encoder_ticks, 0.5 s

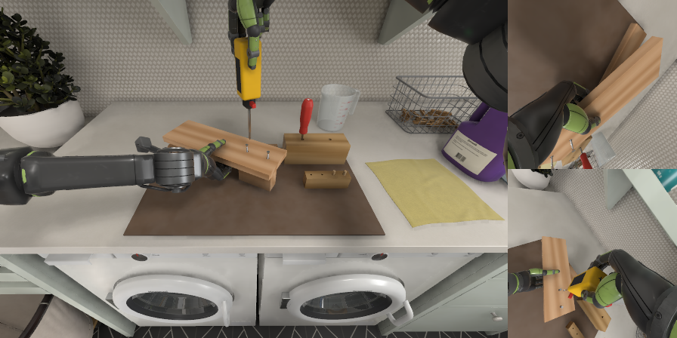R joints 125 9 -88 58 97 -83 29, 557 15 329, 0 -3 -100, 92 40 -1, 36, tips 17 21 124, 24 71 125, 6 71 125, -10 43 56, -22 42 51. L joints 96 41 -103 115 -145 58 64, 590 93 93, 91 -42 2, -10 -18 98, 13, tips 14 -32 124, 24 -61 125, 4 -58 125, -13 -55 121, -27 -56 109. Torso joints 459. Base. Head 0 41. Camera 110 2 438, 75 0 -66, 0 -100 0
3470,2146,1051,2710,3152,1109,2378,36,17,21,124,24,71,125,6,71,125,-10,43,56,-22,42,51,3140,2513,878,3357,402,2706,2781,13,14,-32,124,24,-61,125,4,-58,125,-13,-55,121,-27,-56,109,459,0,0,2048,2047,2517

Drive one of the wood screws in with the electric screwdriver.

3462,2135,1055,2701,3150,1116,2374,21,19,59,110,22,52,120,6,53,118,-11,43,56,-22,42,51,3140,2513,878,3358,399,2708,2780,0,15,-56,115,20,-37,115,5,-56,124,-13,-54,121,-27,-56,109,459,0,0,2048,2046,2517
